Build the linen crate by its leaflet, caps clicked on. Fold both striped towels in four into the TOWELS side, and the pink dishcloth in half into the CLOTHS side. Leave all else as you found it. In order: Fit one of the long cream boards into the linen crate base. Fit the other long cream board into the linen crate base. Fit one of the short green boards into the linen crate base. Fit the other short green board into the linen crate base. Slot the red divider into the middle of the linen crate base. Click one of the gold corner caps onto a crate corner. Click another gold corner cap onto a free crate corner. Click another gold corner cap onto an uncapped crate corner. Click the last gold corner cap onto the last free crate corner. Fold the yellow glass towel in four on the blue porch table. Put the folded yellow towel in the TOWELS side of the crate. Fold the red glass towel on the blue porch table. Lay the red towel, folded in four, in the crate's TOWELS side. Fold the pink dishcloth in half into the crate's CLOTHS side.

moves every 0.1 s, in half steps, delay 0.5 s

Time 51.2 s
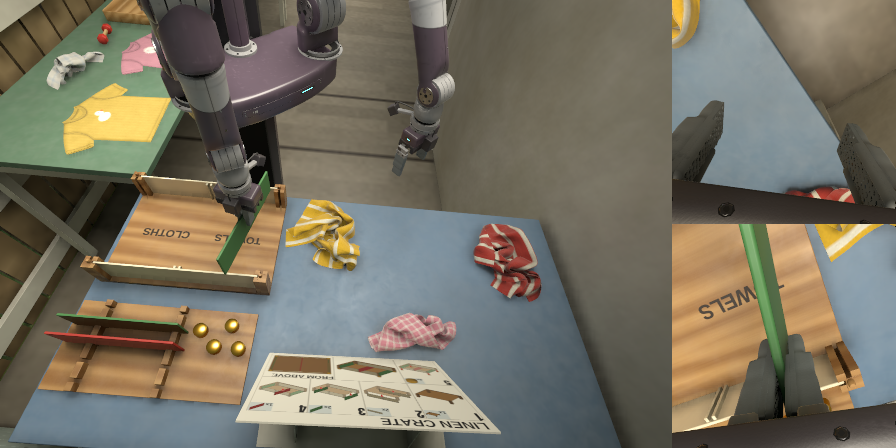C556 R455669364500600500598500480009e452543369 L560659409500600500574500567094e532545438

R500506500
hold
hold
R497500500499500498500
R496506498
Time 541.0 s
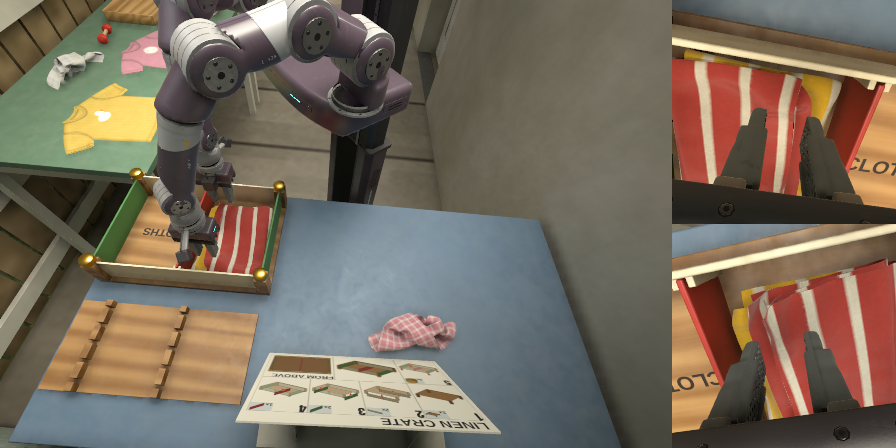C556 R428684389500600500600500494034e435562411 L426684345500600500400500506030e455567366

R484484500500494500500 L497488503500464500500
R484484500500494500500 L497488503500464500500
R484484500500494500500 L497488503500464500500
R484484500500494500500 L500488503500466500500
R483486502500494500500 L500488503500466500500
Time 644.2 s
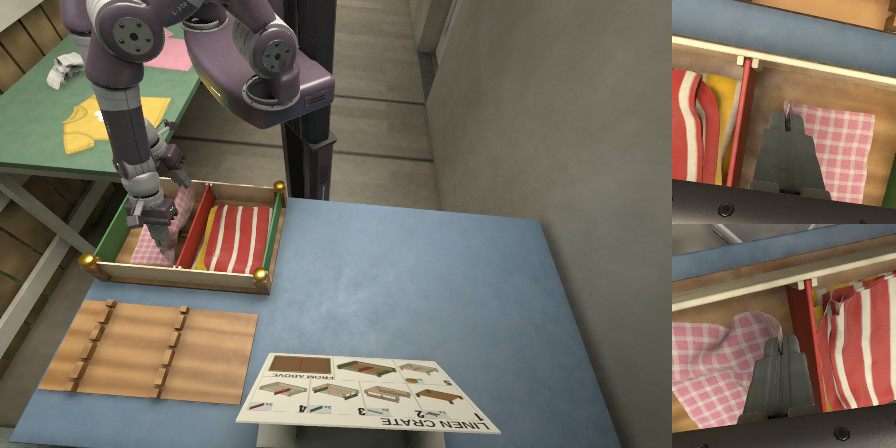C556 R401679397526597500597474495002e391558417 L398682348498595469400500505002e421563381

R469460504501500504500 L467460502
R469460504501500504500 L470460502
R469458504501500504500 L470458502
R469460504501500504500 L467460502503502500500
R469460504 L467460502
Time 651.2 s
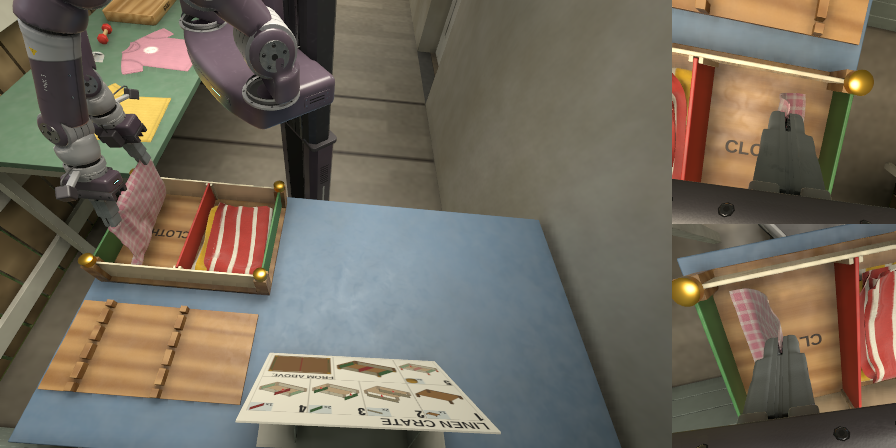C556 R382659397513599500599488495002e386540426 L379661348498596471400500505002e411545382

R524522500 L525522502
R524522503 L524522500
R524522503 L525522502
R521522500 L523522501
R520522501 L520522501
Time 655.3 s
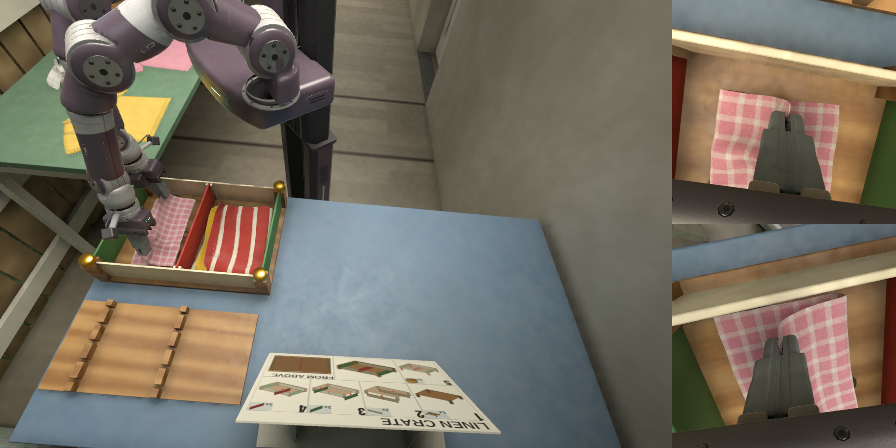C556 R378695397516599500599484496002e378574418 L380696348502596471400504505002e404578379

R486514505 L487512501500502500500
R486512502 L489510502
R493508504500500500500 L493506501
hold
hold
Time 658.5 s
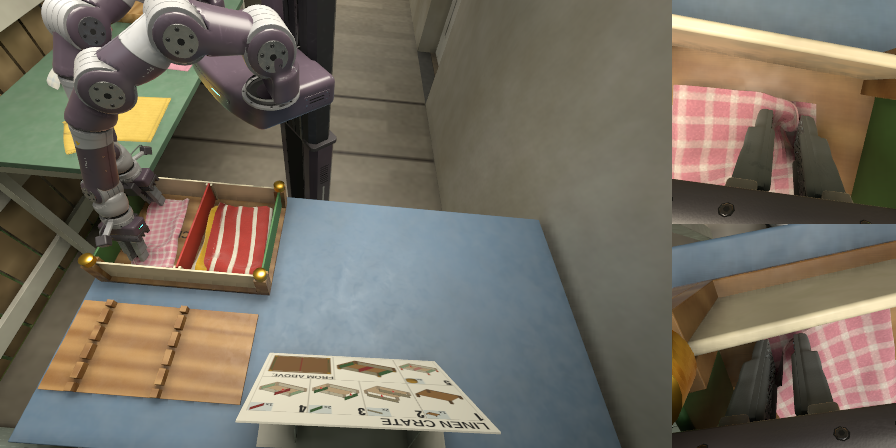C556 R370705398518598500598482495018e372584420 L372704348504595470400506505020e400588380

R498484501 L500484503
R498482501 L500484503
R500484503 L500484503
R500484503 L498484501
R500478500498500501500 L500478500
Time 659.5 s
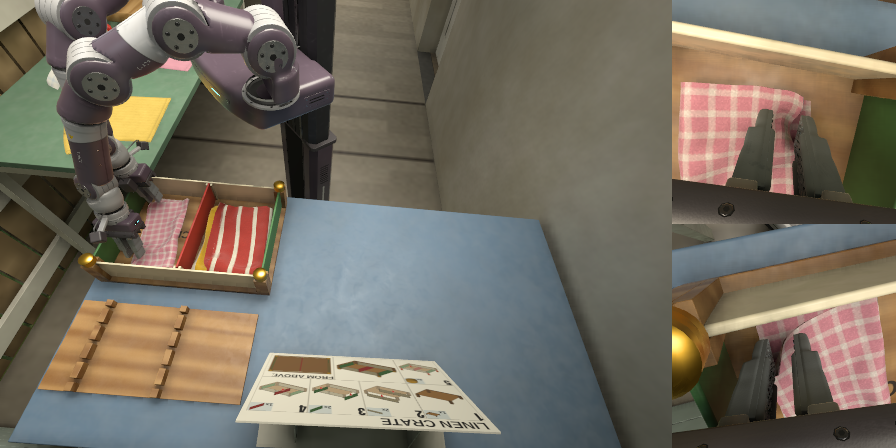C556 R369699398517598500598483495018e372578421 L372699348504596471400506504020e400583380

R506458500501500504500 L503458500507500502500
R510456502501500504500 L507454499508498501500
R513452502501500504500 L509452498508498501500
R513452502500498506500 L511452498510500502500
R513452502500498506500 L511450498510500502500
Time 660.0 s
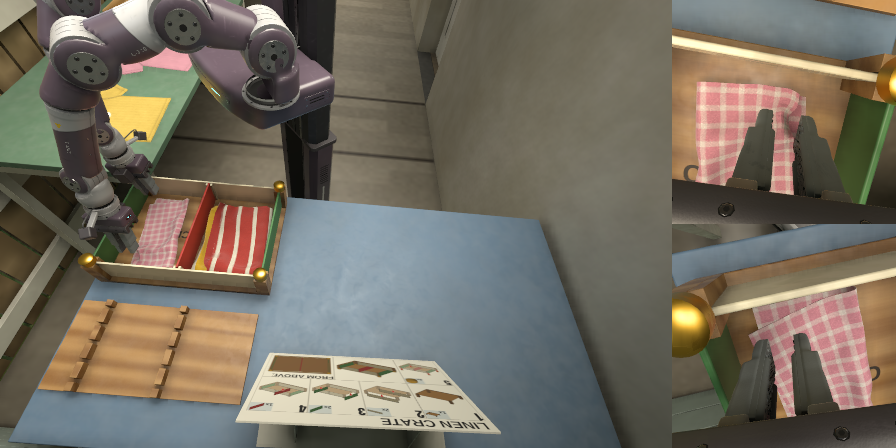C556 R370689398513599499599487495018e375567421 L372689348503597477400504505020e401571377

R513452502501500504500 L511452498508500501500
R513450502501500504500 L510450499508500501500
R513452502500500506500 L510452499510500502500
R511462501500500506500 L508460501508500501500
R507480502 L506480500
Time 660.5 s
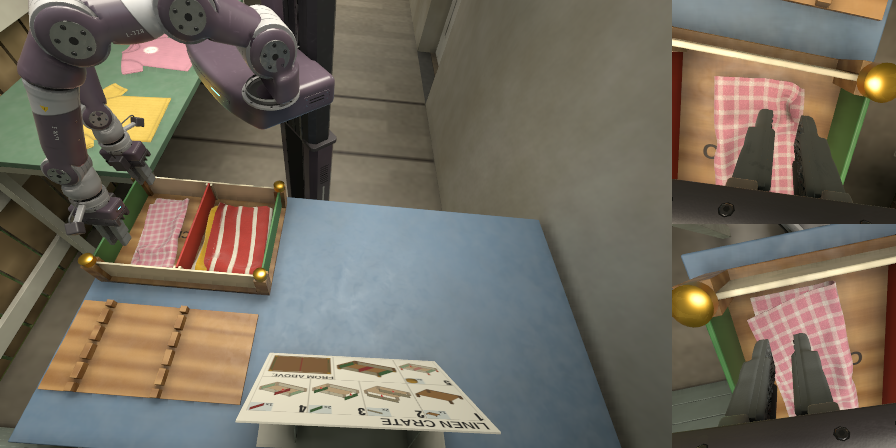C556 R373677398508600499600492496018e380554422 L374677347501599485400502504020e404559374

hold
R498500501
hold
hold
hold
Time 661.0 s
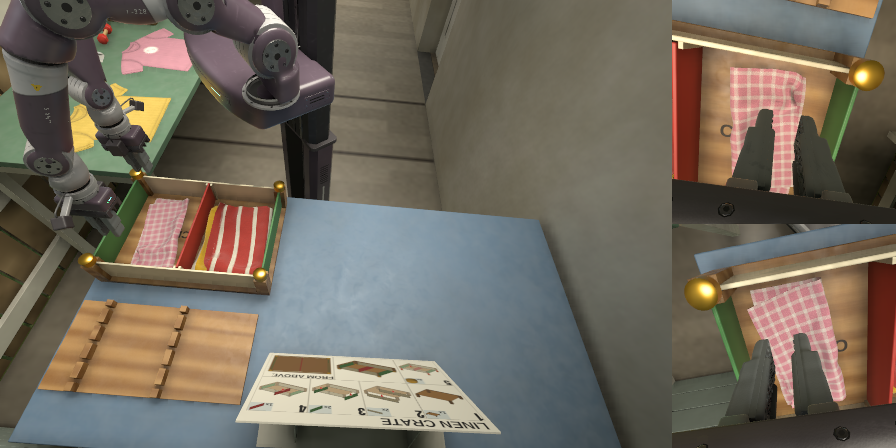C556 R376665398503600499600497496018e385544425 L376665346500600493400500505020e409550372

hold
hold
L503498503
hold
hold
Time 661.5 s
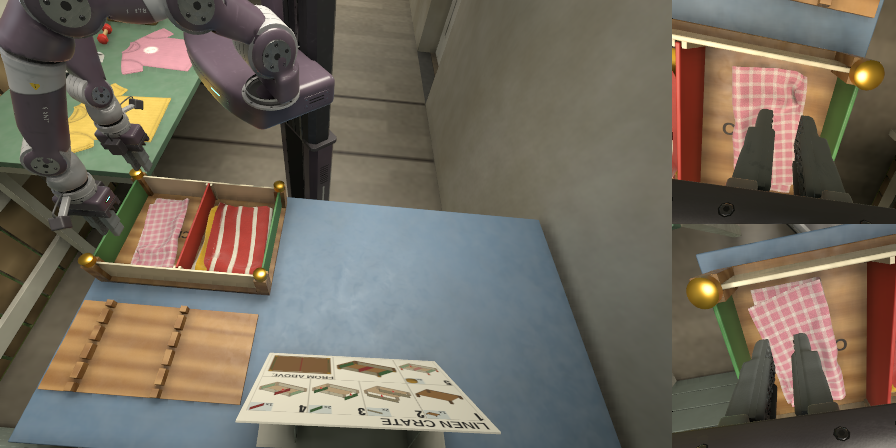C556 R376665398503600500600497496018e385544425 L376665346500600493400501505020e409550372

R497508500501500504482
R492520499501500507500
R487532498499500511500
R483538496500500516500
R483540493500500516500 L501498502
R483542496500500516500
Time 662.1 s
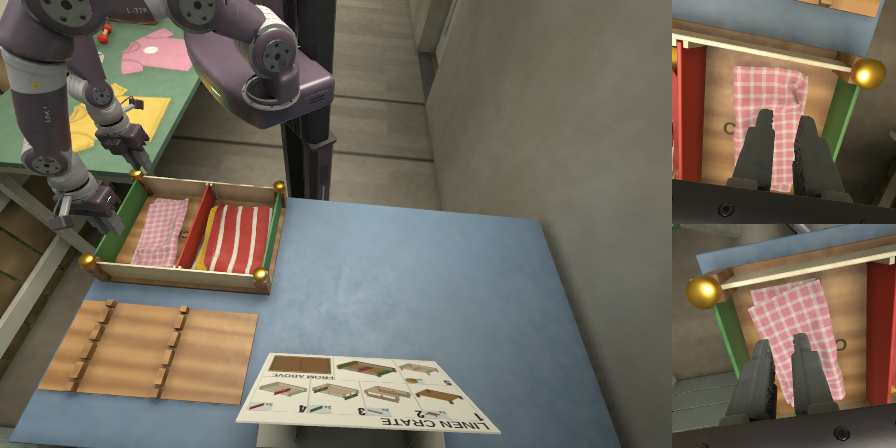C556 R376666398502600500600498496010e385545424 L376665346500600493400501505020e409550372

R483540496500500516500
R482540495499500514500
R483540496499500514500
R485540498499500514500
R483538496499500511500
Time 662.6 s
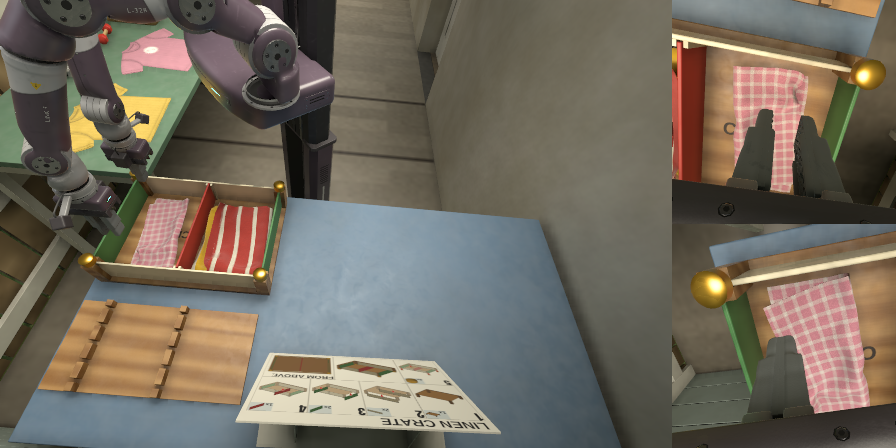C556 R372677396490600501599510496000e386555420 L376665346500600493400501505020e409550372

R483540499499500511500
R483542499499500511500
R486542499499500511500
R486540499499500508500
R486538499500500506500
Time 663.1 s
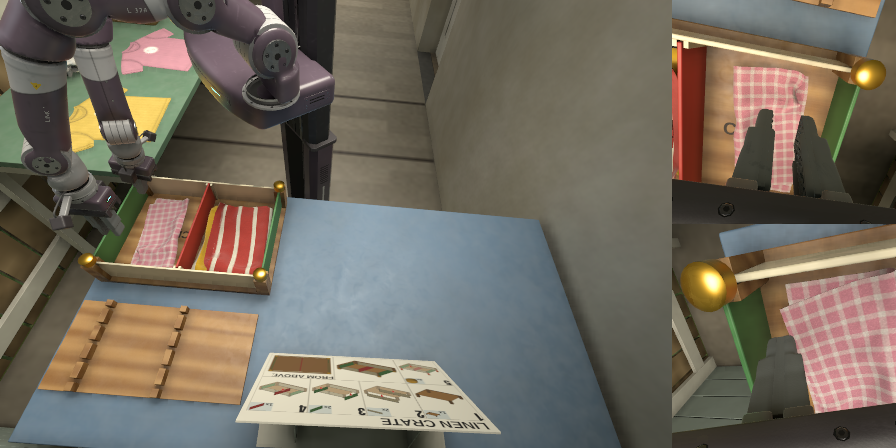C556 R367689395478598501598522496000e387568419 L376665346500600493400501505020e409550372

R487530501500500506500
R493520501
hold
R500500503
hold
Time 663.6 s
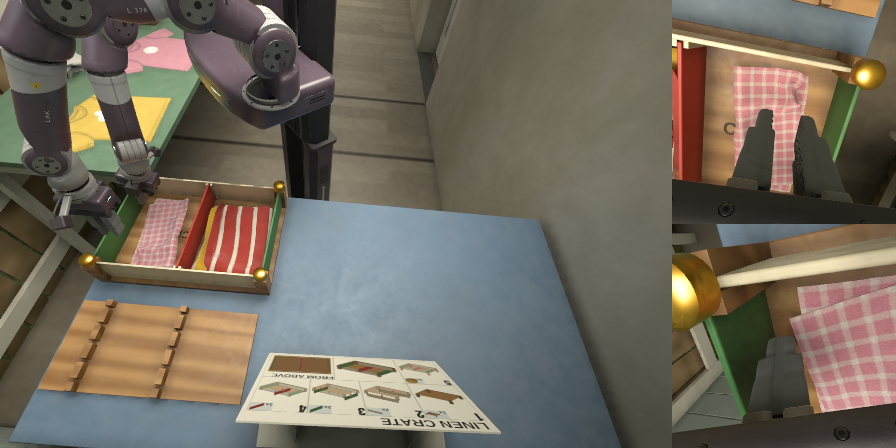C556 R362701394471596502595529496000e388582419 L376665346500600493400501505020e409550372

hold
R500498500
hold
hold
R503504503
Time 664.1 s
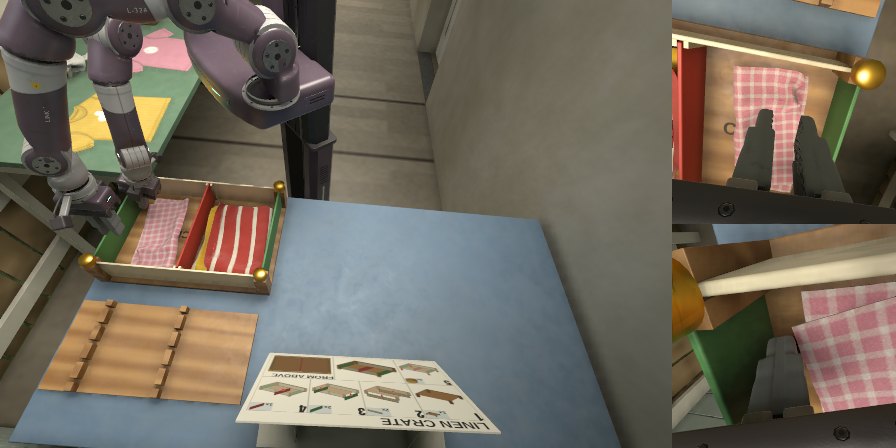C556 R361703394469595502595531496000e388585419 L376665346500600493400501505020e409550372

R503508503
R503508503
R501508504
R500508503
R501510502
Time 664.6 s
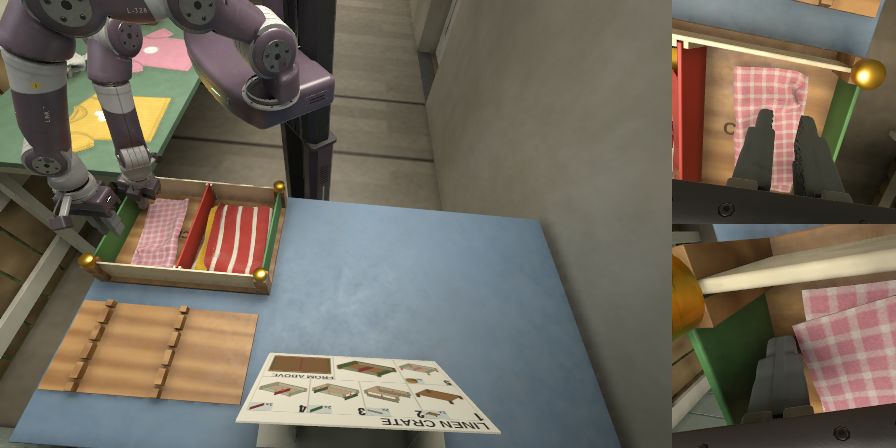C556 R361704393469595501595531496000e388586419 L376665346500600493400501505020e409550372

R503510503
R503508503
R500498503
hold
hold
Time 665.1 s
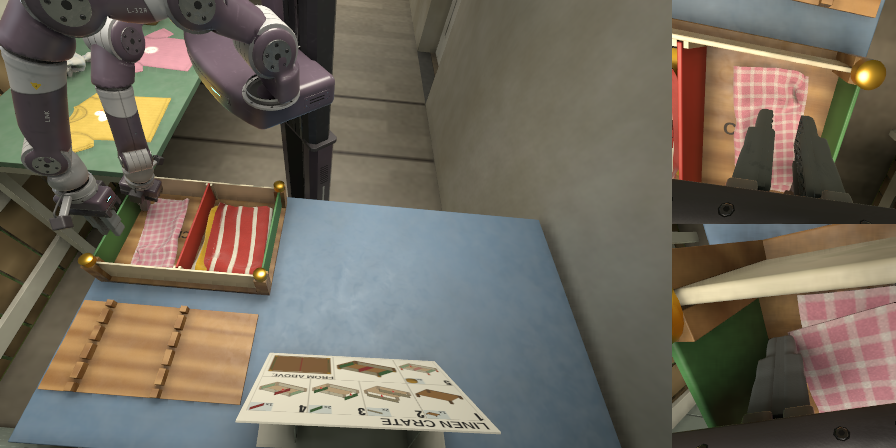C556 R361707394469595502595531496000e388589419 L376665346500600493400501505020e409550372

hold
hold
hold
R501500504
R502500509
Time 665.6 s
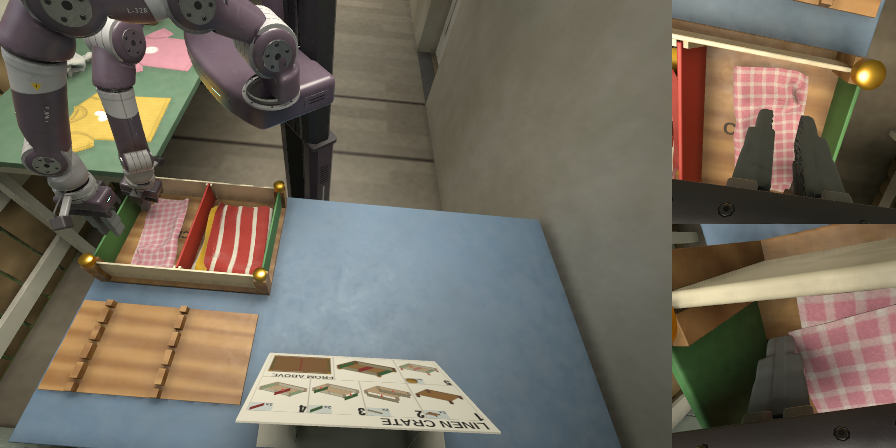C556 R361707394469595502595531496000e388589419 L376665346500600493400501505020e409550372

R502498511
R502498511
R502500511
R501500513
R501500513
R501500513
R501500513
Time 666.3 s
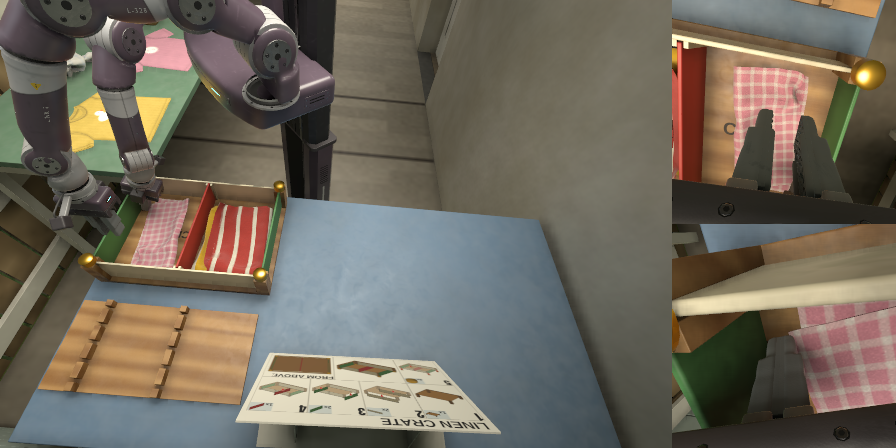C556 R362707395469595501595531496000e388588420 L376665346500600493400501505020e409550372

R501500513
R501500510
hold
hold
R501488504
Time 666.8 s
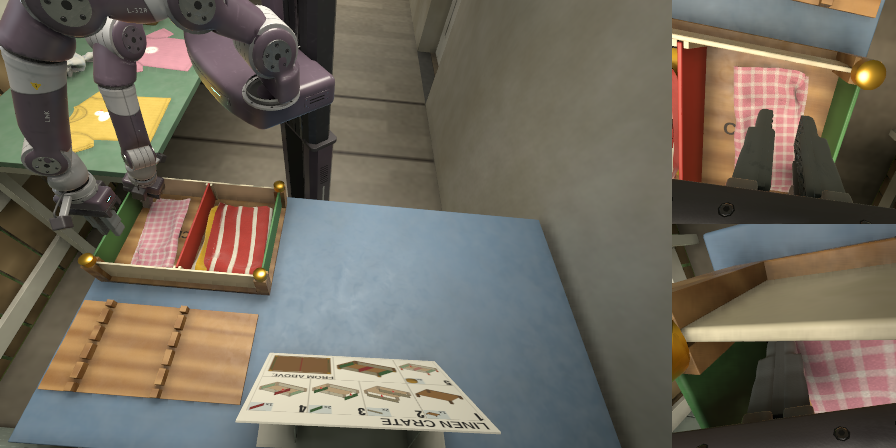C556 R362707397469595501595531496000e388588421 L376665346500600493400501505020e409550372

R503474503
R507462499499500498500
R510454499499500496500
R514452498500500494500
R517452498499500493500
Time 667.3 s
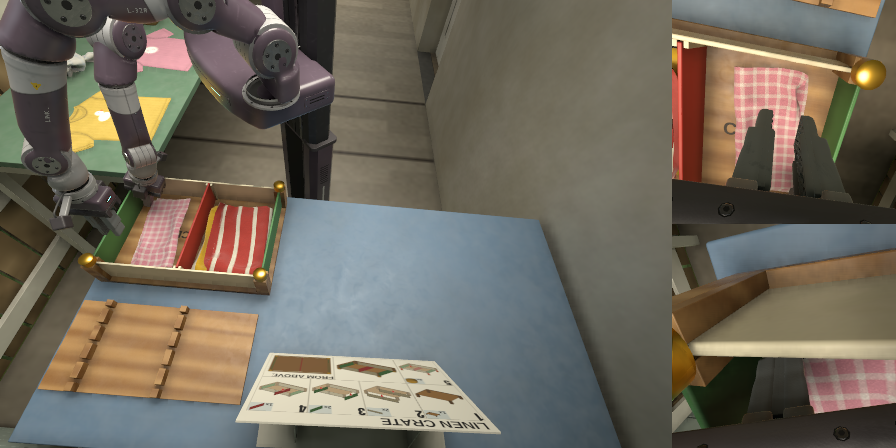C556 R362707399469595501595531496000e388587422 L376665346500600493400501505020e409550372

R520452498499500490500
R520454501501500489500
R520452498501500489500
R520452498501500489500
R521454500499500487500
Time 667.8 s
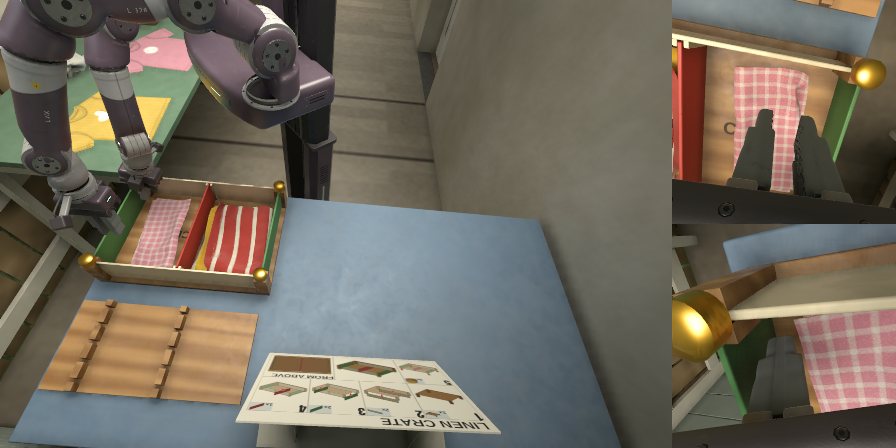C556 R364696398472596501596528495000e389574422 L376665346500600493400501505020e409550372

R521454500499502487500
R523454501501500486500
R524454500500500484500
R523454499500500484500
R520454498500500484500
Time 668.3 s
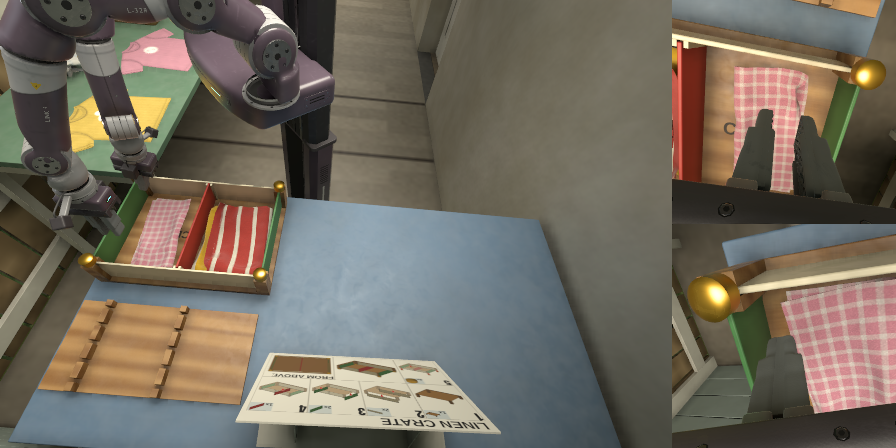C556 R370682397482598500598518496000e388560420 L376665346500600493400501505020e409550372

R517462498499500487500
R513474499501500492500
R507486502
hold
hold
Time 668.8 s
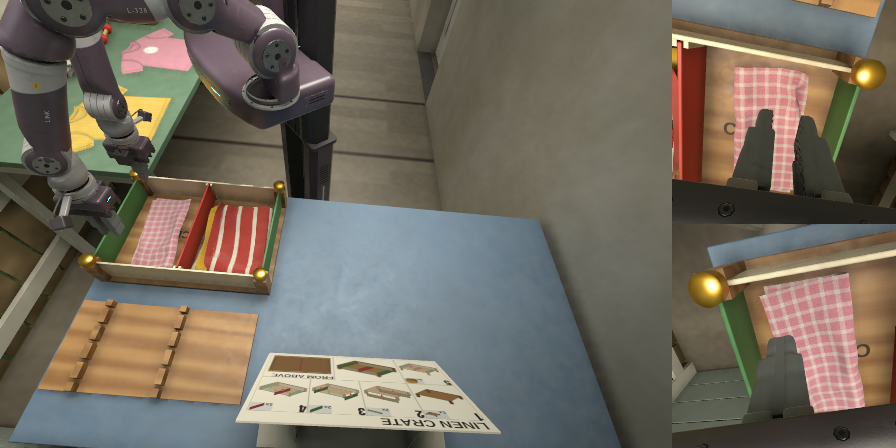C556 R375670397495600500600505495000e387547422 L376665346500600493400501505020e409550372

R501490507500502500540 L518486500500494500540
R503480513500502500540 L539472495503486500540
R506472522498504501540 L556460491504478502540
R505466524498506501540 L567452489506472500519
R505462524500506500500 L573450489506470500500
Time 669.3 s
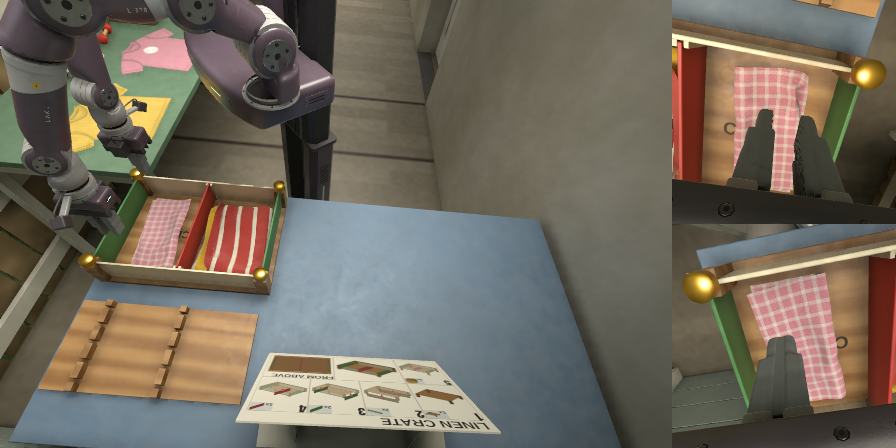C556 R377665397500600500600500495000e387544423 L376665346500600493400501505020e409550372

R505462527502508499500 L574452488504470499500
R502464530502510499500 L578460492504470499500
R501466531500512500500 L582466497503470500500
R501470534500512500500 L585474503502470499500
R499472538500512500500 L587482506502470499500
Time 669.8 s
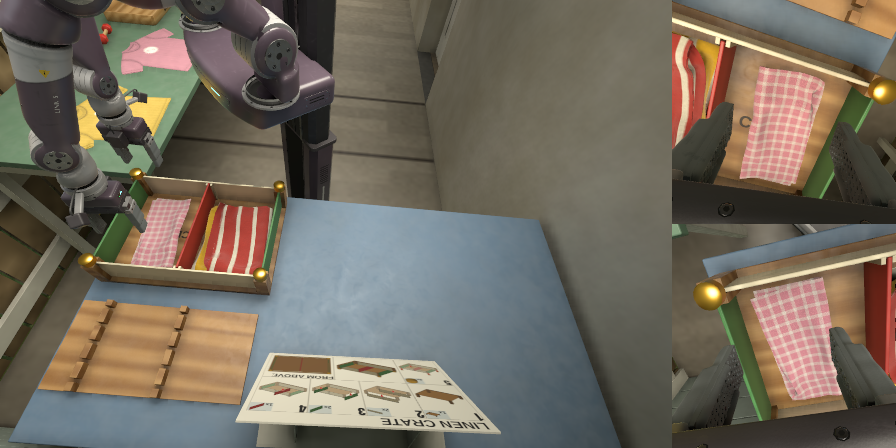C556 R378658401499600499600501492080e388537428 L390656344500600497401500486080e420538370

R497476540500512500500 L590486509502472499500
R495480539500512500500 L590486509500472497500
R493482541500514500500 L590488509500470497500
R492484539502514499500 L589488507499470498500
R493488538503514500500 L589488507499472498500
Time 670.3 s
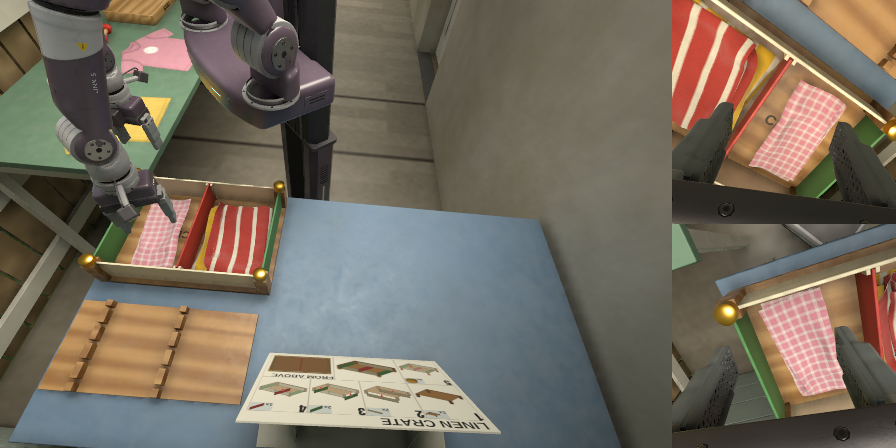C556 R379649409500600499598500481080e389528436 L412647342500600500409500458080e435528369

R495490537501514502500 L587488509502472499500
R495488537500514500500 L590488509502470499500
R493488538500516500500 L590488509500472497500
R493488538500516500500 L590488509500472497500
R493488538500514500500 L589486507499472498500
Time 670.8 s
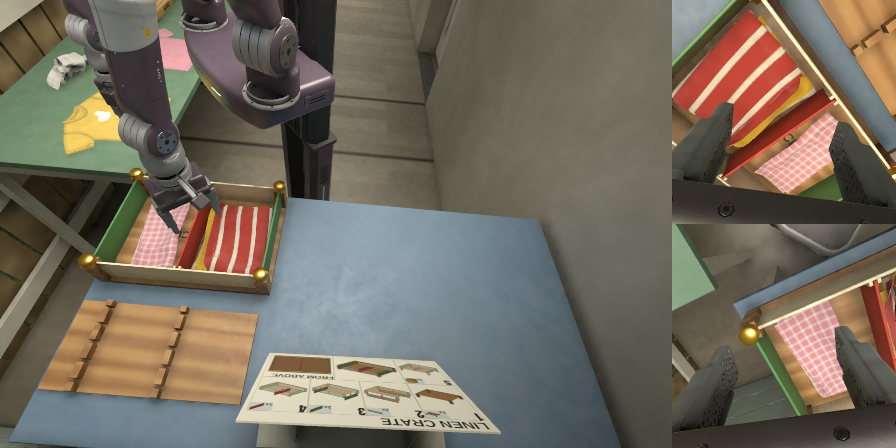C556 R377645420500600499595500469080e388522443 L437644344500600500424500435080e450522369

R493488538500514500500 L590486509499470498500
R495488537501516502500 L590488509500470497500
R495488537501516502500 L590488509500472497500
R492488536500514500500 L592488507500472497500
R493490538502514499500 L590488506500470497500
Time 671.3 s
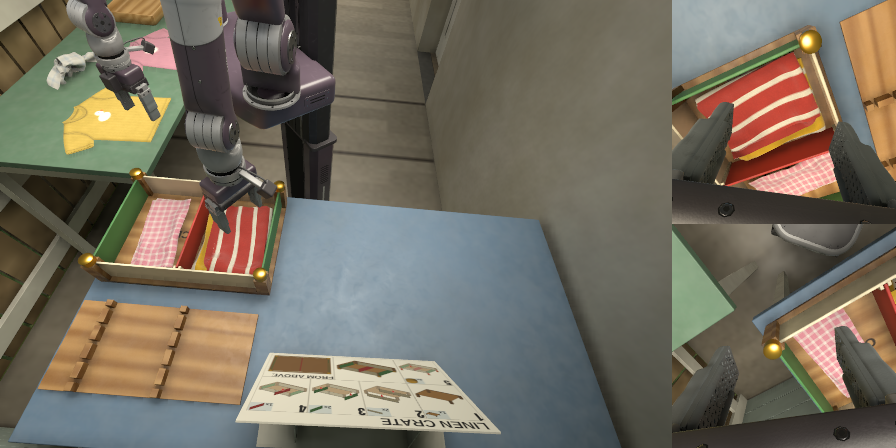C556 R375642429500600499589500455080e387519450 L461641346499600500444500417080e465518371

R493490538502514499500 L589488507500470497500
R492488536500516500500 L590488506500472497500
R492488536501516502500 L587488509500472497500
R494492529501512502500e507494523 L570490507500478497500
R496494520500506500500e509500519 L548492503500486497500e512504505
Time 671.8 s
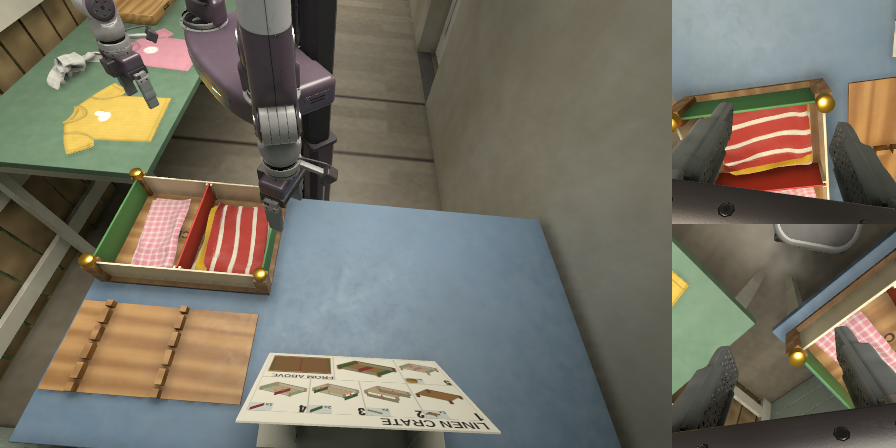C556 R373639439500600499582500443080e386515457 L486638347499600500469500405080e479516375

L525496502502492499500e513500497
hold
hold
hold
L498498501499500498500
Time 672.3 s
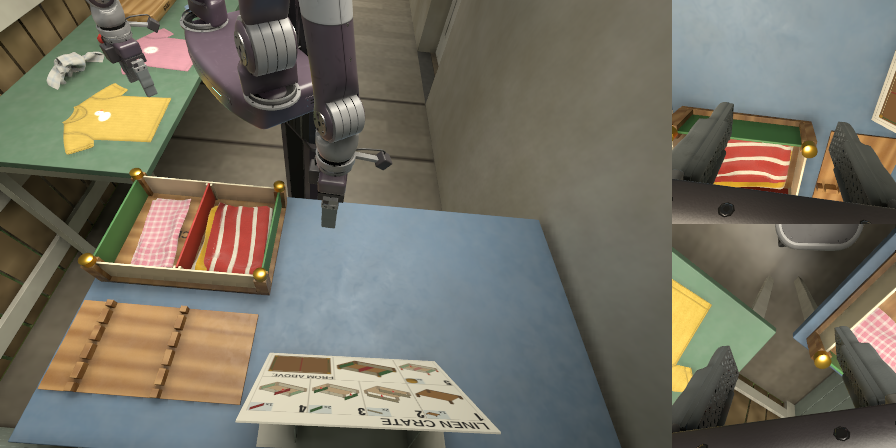C556 R372636448500600499574500433080e388513464 L507635349500600500493500400080e489517378

hold
R498500504
hold
R497500503500502500500
hold
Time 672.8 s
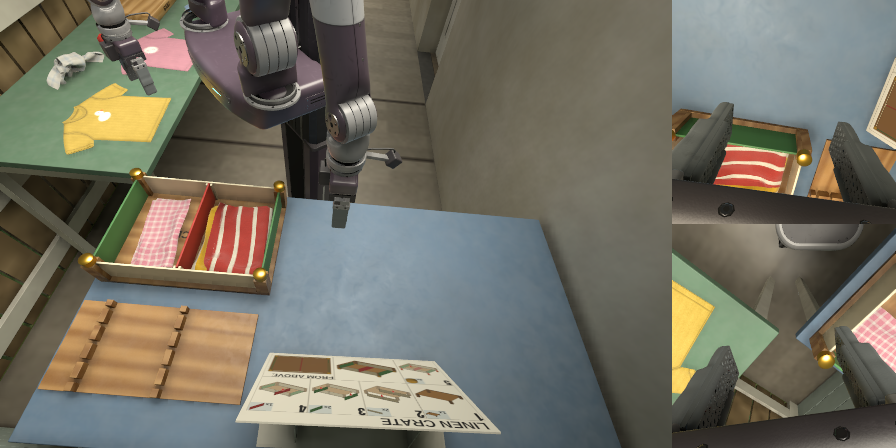C556 R371636448500600500574500433080e387513464 L509635349500600500496500400080e490517377

hold
hold
hold
hold
hold
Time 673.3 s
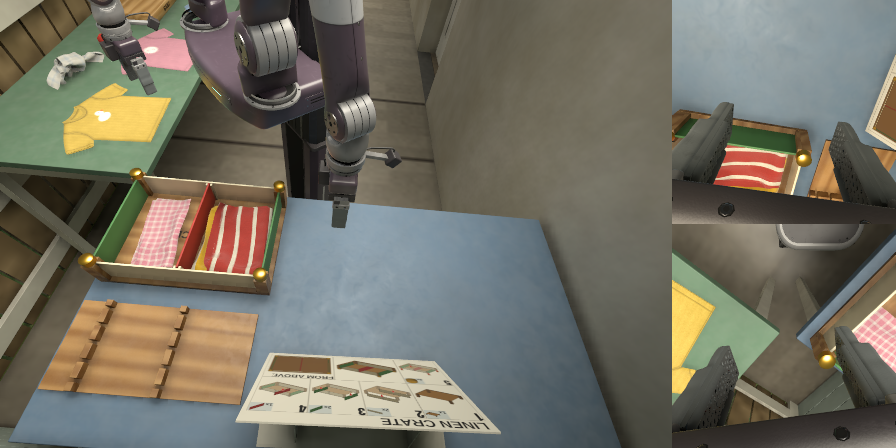C556 R371636448500600500573500432080e387513464 L509635349501600500496500400080e490517377

hold
hold
hold
hold
hold
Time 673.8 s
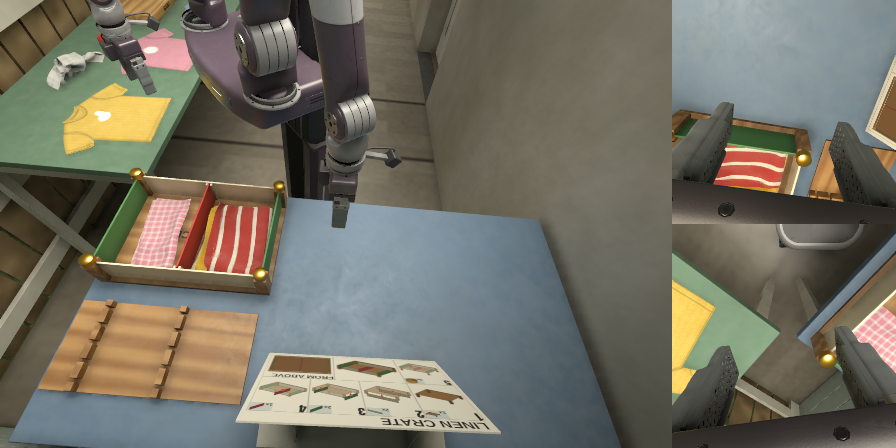C556 R371636448500600500573500432080e387513464 L509635349501600500495500400080e490517377

hold
hold
hold
hold
hold
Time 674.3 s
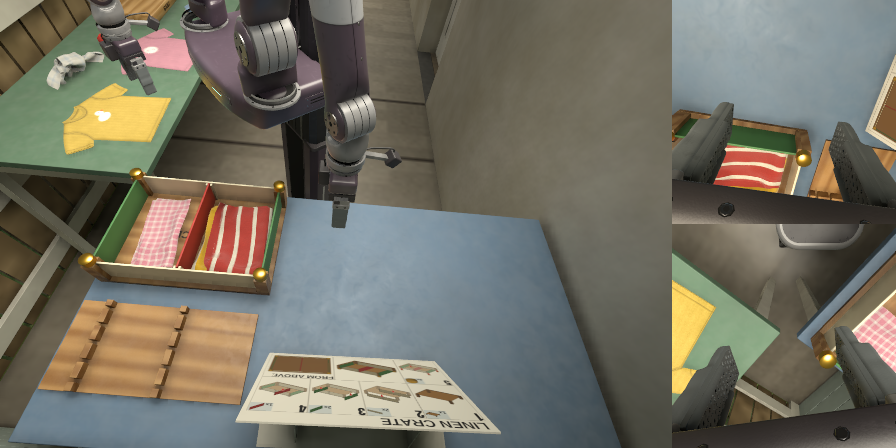C556 R371636448500600500573500432080e387513464 L509635349501600500495500400080e490517377

done
